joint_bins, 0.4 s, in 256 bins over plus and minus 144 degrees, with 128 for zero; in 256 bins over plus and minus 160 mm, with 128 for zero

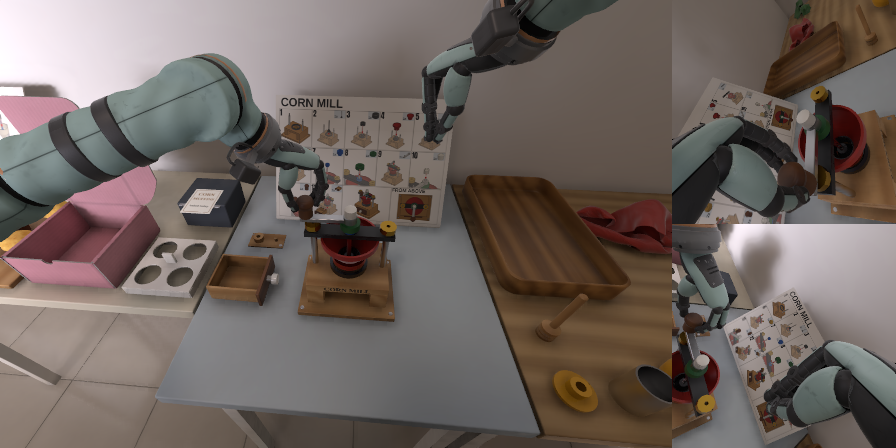R joints 149 68 -113 103 -85 62 -162, 520 -119 342, 0 0 -100, 91 42 0, 0, tips 12 34 104, 20 40 105, 5 41 105. L joints 90 54 -55 100 110 -82 35, 536 55 218, 0 1 -100, -57 82 0, 21, tips 12 -21 105, 20 -55 105, 4 -55 105. Torso joints 197. Base. Camera 180 1 502, 73 1 -68, 1 -100 0

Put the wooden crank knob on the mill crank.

128 128 128 128 128 128 128 0 128 128 128 128 128 128 128 128 128 128 128 128 128 128 128 128 7 127 128 127 128 128 128 129 129 127 128 128 128 128
